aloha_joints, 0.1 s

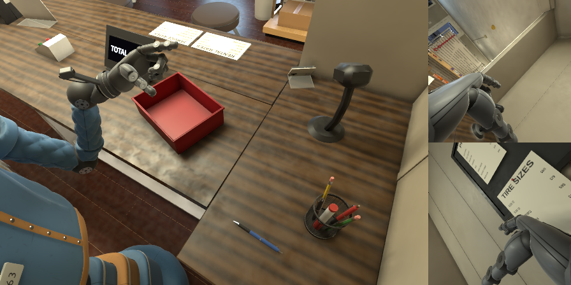R joints 10 23 26 143 -142 51 -105, 452 -325 338, 75 66 3, 61 -70 37, 96, tips 17 -13 122, 29 106 124, 6 107 125, -18 107 121. L joints 15 13 11 144 18 -55 83, 481 266 325, 76 -64 7, -61 -75 -27, 71, tips 17 13 122, 29 -105 124, 6 -44 80, -13 -39 72. Torso joints 467. Camera 512 -191 642, 8 59 -81, 97 -23 -7
[0.263, 0.229, 0.191, 2.513, 0.314, -0.955, 1.449, 0.74, 0.017, 0.013, 0.122, 0.029, -0.105, 0.124, 0.006, -0.044, 0.080, -0.013, -0.039, 0.072, 0.180, 0.401, 0.457, 2.504, -2.470, 0.893, -1.829, 1.00, 0.017, -0.013, 0.122, 0.029, 0.106, 0.124, 0.006, 0.107, 0.125, -0.018, 0.107, 0.121, 0.467]

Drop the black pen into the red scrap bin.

[0.263, 0.229, 0.191, 2.513, 0.314, -0.955, 1.449, 0.73, 0.017, 0.013, 0.122, 0.029, -0.104, 0.125, 0.006, -0.044, 0.075, -0.013, -0.040, 0.066, 0.180, 0.401, 0.457, 2.504, -2.470, 0.893, -1.829, 1.00, 0.017, -0.013, 0.122, 0.029, 0.106, 0.124, 0.006, 0.107, 0.125, -0.018, 0.107, 0.121, 0.467]
